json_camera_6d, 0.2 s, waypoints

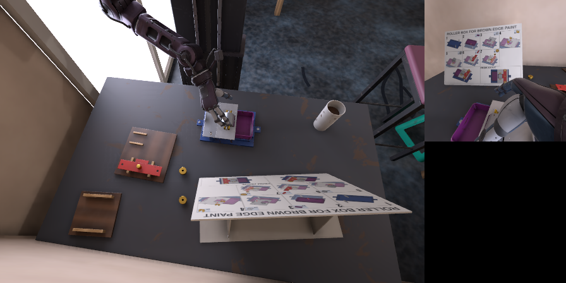R 52 -101 691, 70 39 60, -16 91 -39, 81, tips 13 -10 103, 20 89 104, 5 89 106, -8 34 55, -18 33 50. Base. Camera 694, -1 -42 -91
{"arm": {"position": [0.052, -0.101, 0.691], "rotation": [0.690, -0.179, -0.701, -0.163, 0.905, -0.392], "gripper": 0.081, "thumb": [0.013, -0.010, 0.103], "index": [0.020, 0.089, 0.104], "middle": [0.005, 0.089, 0.106], "ring": [-0.008, 0.034, 0.055], "little": [-0.018, 0.033, 0.050]}, "base": [0.000, 0.000, 0.000]}

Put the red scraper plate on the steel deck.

{"arm": {"position": [0.050, -0.102, 0.687], "rotation": [0.693, -0.186, -0.696, -0.155, 0.905, -0.396], "gripper": 0.081, "thumb": [0.013, -0.003, 0.104], "index": [0.020, 0.083, 0.105], "middle": [0.005, 0.084, 0.106], "ring": [-0.008, 0.034, 0.055], "little": [-0.018, 0.033, 0.050]}, "base": [0.000, 0.000, 0.000]}
